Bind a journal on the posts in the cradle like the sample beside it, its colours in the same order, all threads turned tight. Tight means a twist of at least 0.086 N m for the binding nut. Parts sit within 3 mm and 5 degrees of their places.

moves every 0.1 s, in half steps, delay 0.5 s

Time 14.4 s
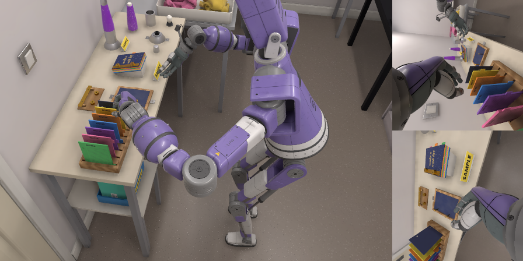C549 R465751553434526429482586548022t515528624i521565626m504565625r488566622e571741591 L431730470429566524476509403012t515466624i524439626m506439626r490460566e507699381

L480534509t500497500i500503500m500503500
L479522507t500495500i500506500m500506500
L485514505
L492506503t500495500i500506500m500506500
Lt500498500i500506500m500506500
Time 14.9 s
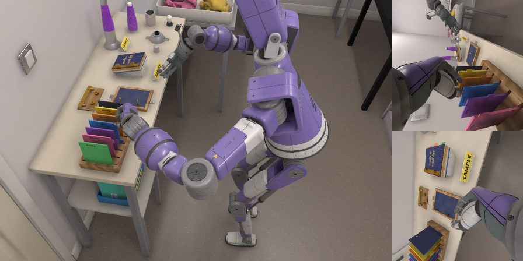C549 R465751553434526429482586548022t515528624i521565626m504565625r488566622e571741591 L430746470429566524475509403012t515466624i524439626m506439626r490460566e507705384

Lt501488495i499506497m499506496r500500498
Lt503475489i497511494m499511493r500500497
Lt505465481i496514491m499514490r500500497
Lt505468483r500500497
Li496516493m500516491r500500497
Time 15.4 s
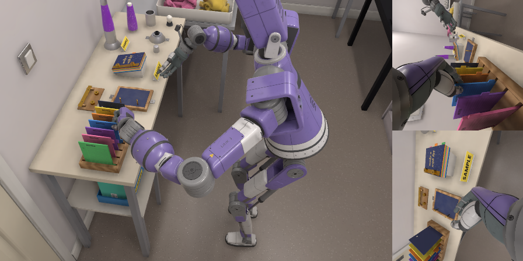C549 R465751553434526429482586548022t515528624i521565626m504565625r488566622e571741591 L427750472429566524475509404002t515462625i524445626m507445626r490460566e505708387

Lr500500497
Lr500500497
hold
R499498498503500501500 L500496500t504470484i499517492m499517490r500499497
R498494494508502506500 L500488500
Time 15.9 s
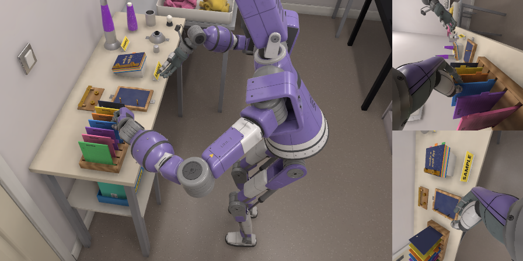C549 R465751553434526429482586548022t515528624i521565626m504565625r488566622e571741591 L427751472429566524476509403000t514460623i523446625m501446625r490460562e505708387

R494486487514502510500 L500470500
R491478480520502516500 L502452499t501469484m497516491r500499499
R488472477526504521500 L504430499
R487470475531506521500 L504410499e499458490
R487468475531504521500 L504392499500502500500r500499499e497450491
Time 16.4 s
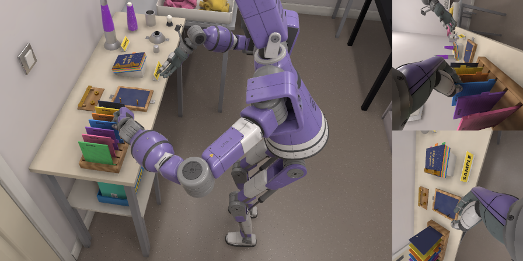C549 R465750553434526429481585549022t515528624i521565626m504565625r488566622e571741591 L427750472429566524475509404000t517460623i526447625m507446625r490459558e505707386

R486468473531504523500 L506380498e496448495
R486468473531504523500 L508380506499500498500e494452500
R486468473531504523500 L506392517501496496500e485454512
R485472474531504523500 L505416540500490487500
R485470474531504523500 L504440566502484480500
